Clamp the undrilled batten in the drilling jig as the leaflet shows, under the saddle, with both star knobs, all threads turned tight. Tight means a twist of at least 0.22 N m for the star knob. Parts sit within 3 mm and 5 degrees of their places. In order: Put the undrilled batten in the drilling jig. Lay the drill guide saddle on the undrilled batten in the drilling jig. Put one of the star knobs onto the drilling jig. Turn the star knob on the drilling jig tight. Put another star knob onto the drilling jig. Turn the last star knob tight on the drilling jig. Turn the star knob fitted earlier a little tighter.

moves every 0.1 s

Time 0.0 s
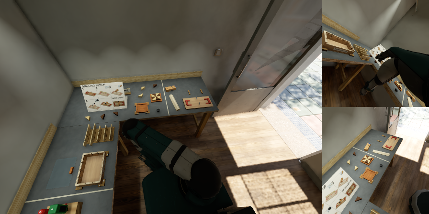C551 R474725313461588527433453558096t515488623i521606624m504606625e466629325 E485551

hold
B502500498
B507500493
B514500485
B522500477
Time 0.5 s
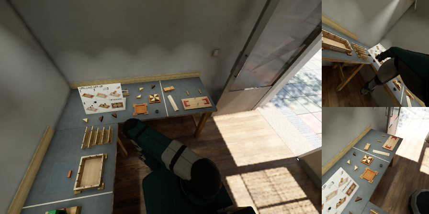C551 R474725314461588527433453558096t515488623i521606624m504606625e466629324 E485551

B529499469
B536499461
B543498455
B549498450
R500500502 B553497445
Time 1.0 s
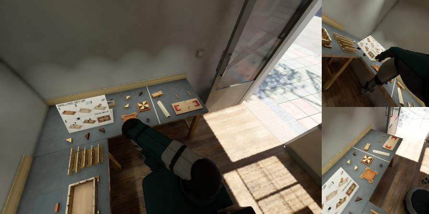C551 R474725314461588527433453558096t515488623i521606624m504606625e466629321 E485551

B558497440
R501500501 B563496435
B566496431
B569495428
B571495427
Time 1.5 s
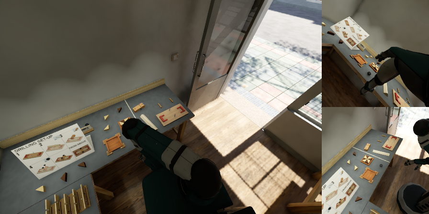C551 R474725314462588527433453558096t515488623i521606624m504606625e466629319 E485551

B573495425
B573495425
B574495424
B572495425
B571495426
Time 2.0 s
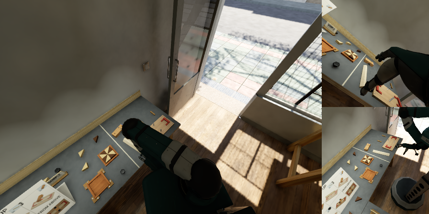C551 R474725314462588527433453558096t515488623i521606624m504606625e466629319 E485551

B569495429
B566495433
B562496437
B557496442
B552497447
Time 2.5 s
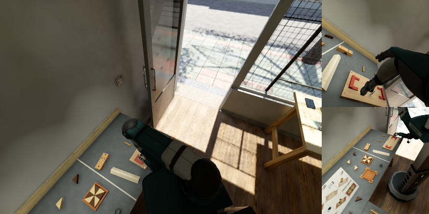C551 R474725313462588527433453558096t515488623i521606624m504606625e466629320 E485551

B546497453
B541498459
B534498466
B527498473
B520499480
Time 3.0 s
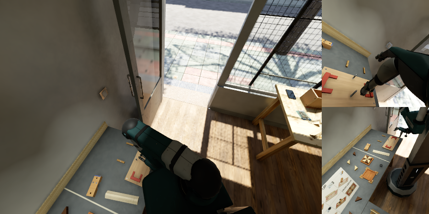C551 R474725313461588526433453558096t515488623i521606624m504606625e466629324 E485551

R501499498 B513499488
hold
R500500498
hold
hold
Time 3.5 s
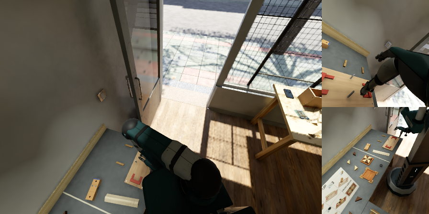C551 R474725314461588527433453558096t515488623i521606624m504606625e466629325 E485551

hold
R500500501
hold
hold
B500500500 E506501
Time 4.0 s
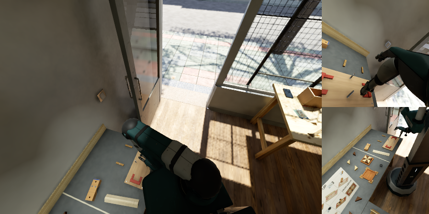C551 R474725313461588527433453558096t515488623i521606624m504606625e466629325 E485551

E525503
E555508
E589512
E619517
E639519
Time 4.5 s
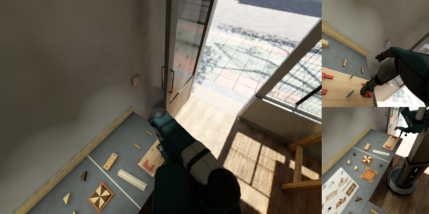C554 R507724318474588539460453579096t515488623i521606624m504606625e504628331 E507554

E649521
E646520
E632519
E607515
E572510
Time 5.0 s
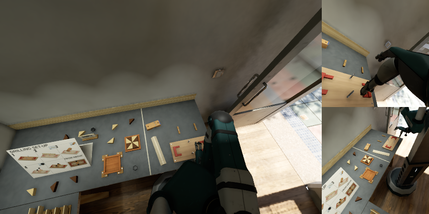C560 R560722294506588547521453586096t515488623i521606624m504606625e566626306 E547560

hold
hold
hold
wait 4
Rm500499500
Ri498500500m500485500
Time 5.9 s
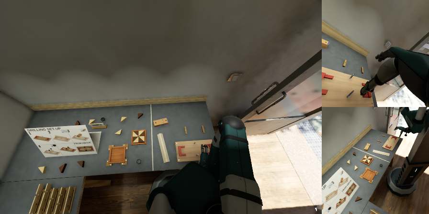C560 R565722288510588546529453584096t515488623i521606624m504606625e572626299 E553560

Ri496500500m500453485
Ri495500500m501445465
Rm502459453
Ri498500500m502483465
hold
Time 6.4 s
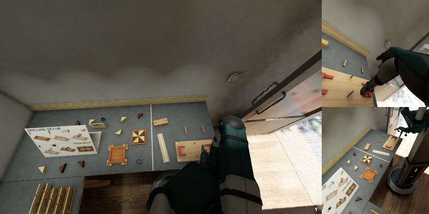C560 R565722288510588546529453584072t515488623i516604624m506544580e572626300 E553560

hold
hold
R482496502490492502500m500500499
R476494503487489502500
R485495501492494501500
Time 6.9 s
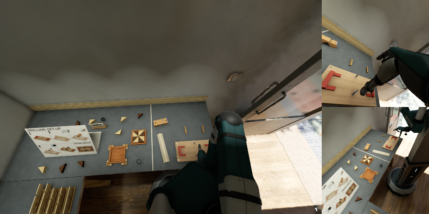C560 R559721289505593537522463590072t515488623i516606624m506543574e566618302 E553560

hold
R501500500
hold
hold
hold
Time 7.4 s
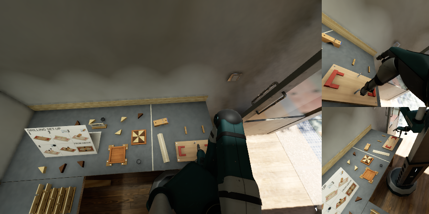C560 R558721288504594535521465591072t515488623i516606624m506543574e565617302 E553560

hold
hold
hold
hold
R500501500
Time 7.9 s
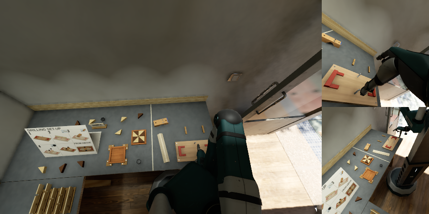C560 R558721289504593535521465591072t515488623i516606624m506543574e565617302 E553560

R500506500e499506500
R500512500e499513500
R500518500e500519500
R500523500e500523500
R500527500e500528500
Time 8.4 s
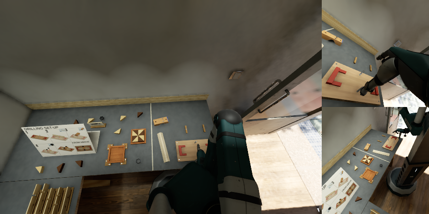C560 R558721289504593535521465591072t515488623i516606624m506543574e565617302 E553560

R500527500e499527500
R500525500e500525500
R500524499e500524500
R500523499e500523500
R500520500e500520500
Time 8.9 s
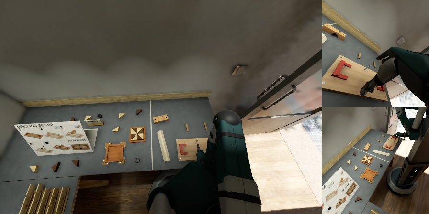C560 R558723288504593535521465591072t515488623i516606624m506543574e565618302 E553560

R500519500e500519500
R500518500e500518500
R500516500e500517500
R500518500e500518500
R500519500e500520500
